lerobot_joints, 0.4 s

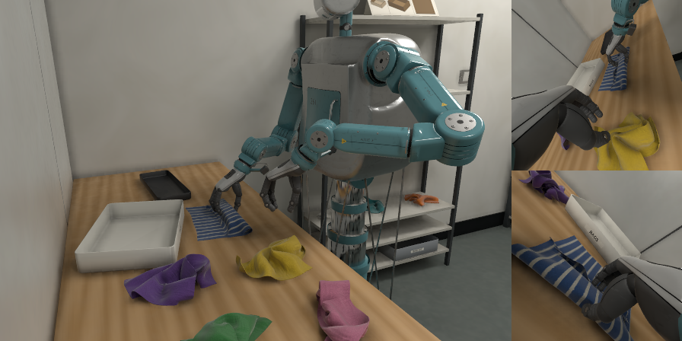R joints 14 13 -43 102 -11 -72 47, 427 -83 30, 2 0 -100, 100 0 2, 38, tips 15 21 124, 21 74 125, 4 74 125. L joints 16 63 -30 124 62 -55 -6, 382 241 152, 0 0 -100, -67 74 0, 29, tips 15 -25 124, 21 -69 126, 4 -69 125. Torso joints 377. Base. Camera 800 1097 532, -36 -89 -29, -92 38 -2
{"right_j1.pos": 13.5, "right_j2.pos": 13.1, "right_j3.pos": -42.8, "right_j4.pos": 101.9, "right_j5.pos": -10.8, "right_j6.pos": -72.3, "right_j7.pos": 46.7, "right_grip.pos": 40, "right_thumb_x.pos": 15.5, "right_thumb_y.pos": 20.9, "right_thumb_z.pos": 123.9, "right_index_x.pos": 21.1, "right_index_y.pos": 74.2, "right_index_z.pos": 125.2, "right_middle_x.pos": 3.7, "right_middle_y.pos": 74.1, "right_middle_z.pos": 124.6, "left_j1.pos": 16.3, "left_j2.pos": 62.8, "left_j3.pos": -30.4, "left_j4.pos": 123.8, "left_j5.pos": 62.0, "left_j6.pos": -55.0, "left_j7.pos": -5.7, "left_grip.pos": 30, "left_thumb_x.pos": 14.6, "left_thumb_y.pos": -25.1, "left_thumb_z.pos": 124.2, "left_index_x.pos": 20.9, "left_index_y.pos": -69.2, "left_index_z.pos": 125.8, "left_middle_x.pos": 4.0, "left_middle_y.pos": -69.1, "left_middle_z.pos": 125.4, "t1.pos": 376.5, "forward.pos": 0.0, "left.pos": 0.0, "turn_left.pos": 0.0}

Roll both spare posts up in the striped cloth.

{"right_j1.pos": 21.5, "right_j2.pos": 11.8, "right_j3.pos": -42.2, "right_j4.pos": 96.2, "right_j5.pos": 2.4, "right_j6.pos": -81.3, "right_j7.pos": 43.1, "right_grip.pos": 25, "right_thumb_x.pos": 15.9, "right_thumb_y.pos": 33.3, "right_thumb_z.pos": 121.9, "right_index_x.pos": 21.0, "right_index_y.pos": 65.6, "right_index_z.pos": 124.1, "right_middle_x.pos": 3.8, "right_middle_y.pos": 69.8, "right_middle_z.pos": 123.6, "left_j1.pos": 16.4, "left_j2.pos": 62.7, "left_j3.pos": -30.4, "left_j4.pos": 123.8, "left_j5.pos": 62.0, "left_j6.pos": -55.0, "left_j7.pos": -5.7, "left_grip.pos": 30, "left_thumb_x.pos": 14.7, "left_thumb_y.pos": -25.2, "left_thumb_z.pos": 124.2, "left_index_x.pos": 20.9, "left_index_y.pos": -68.4, "left_index_z.pos": 125.8, "left_middle_x.pos": 4.1, "left_middle_y.pos": -69.2, "left_middle_z.pos": 125.3, "t1.pos": 376.4, "forward.pos": -0.1, "left.pos": 0.1, "turn_left.pos": 0.0}
